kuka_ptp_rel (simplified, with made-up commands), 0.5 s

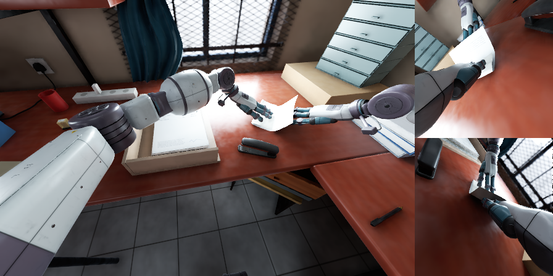R joints 111 98 -87 116 87 -39 -18, 601 -539 13, 11 -15 -98, 84 54 1, 35, tips 73 128 92, 38 177 120, 6 190 126. L joints 111 4 -82 68 98 -55 -54, 775 -302 -25, 14 -12 -98, 27 96 -8, 37, tips 72 -128 91, 37 -179 118, 6 -191 124. Torso joints 272. Camera 256 -13 457, 65 -11 -75, -17 -98 0

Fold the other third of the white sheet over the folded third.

R: PTP_REL {A1 0.21, A2 -6.19, A3 3.82, A4 2.47, A5 -11.66, A6 -9.98, A7 15.56}
R: GRIP(35.0)
L: PTP_REL {A1 0.06, A2 0.02, A3 -0.03, A4 0.16, A5 -0.09, A6 0.01, A7 0.19}
L: GRIP(33.2)
L: SET_index({index_x -0.5, index_y 0.9, index_z 1.4})
L: SET_middle({middle_x 0.3, middle_y 2.8, middle_z 1.9})
